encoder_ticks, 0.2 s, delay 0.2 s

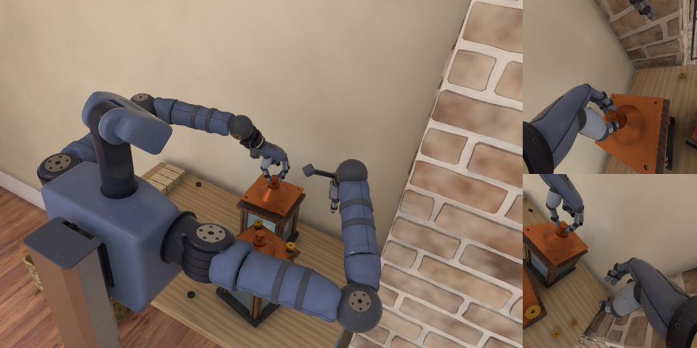R joints 80 85 -58 115 91 -71 12, 477 -366 1204, 5 2 -100, 94 33 6, 38, tips 15 21 124, 24 73 126, 6 74 126, -10 40 66, -21 39 59. L joints 98 9 -91 87 73 -57 40, 551 -137 1141, 4 -4 -100, -70 71 -6, 18, tips 15 -31 124, 23 -63 125, 6 -64 125, -10 -43 56, -20 -38 54. Torso joints 780. Base. Camera -450 -606 1994, 71 36 -61, 51 -86 7
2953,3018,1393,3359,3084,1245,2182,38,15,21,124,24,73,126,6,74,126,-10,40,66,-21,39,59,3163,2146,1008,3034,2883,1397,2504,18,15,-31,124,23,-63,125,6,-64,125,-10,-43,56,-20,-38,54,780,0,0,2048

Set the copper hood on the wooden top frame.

2953,3019,1393,3360,3084,1245,2183,38,15,21,124,24,73,126,6,74,126,-10,41,65,-21,39,58,3146,2148,998,3040,2861,1408,2514,3,18,-66,108,21,-45,118,5,-47,117,-11,-42,56,-20,-38,54,780,0,0,2048
